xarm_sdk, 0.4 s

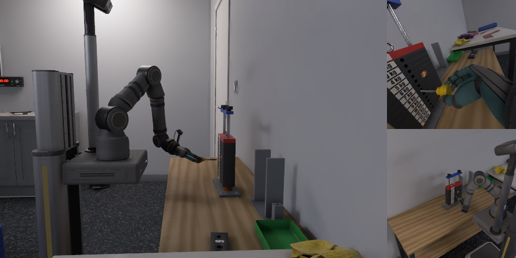R 411 120 135, 89 2 -46, 2 -100 0, 17, tips 12 23 104, 21 54 106, 6 53 105. Base. Camera 346 -1184 438, 3 99 -13, 100 -3 0
arm.set_servo_cartesian([411.0, 120.3, 134.8, 179.7, -62.8, 1.5])
arm.set_gripper_position(184)
arm.move_thumb(12.4, 23.1, 104.3)
arm.move_index(21.4, 53.7, 105.6)
arm.move_middle(5.8, 52.7, 105.0)
base.move(0.0, 0.0, 0.0)

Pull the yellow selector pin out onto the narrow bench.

arm.set_servo_cartesian([396.6, 202.3, 103.5, 179.7, -60.1, 1.4])
arm.set_gripper_position(32)
arm.move_thumb(16.0, 49.7, 94.3)
arm.move_index(18.2, 38.7, 100.5)
arm.move_middle(4.6, 40.6, 100.0)
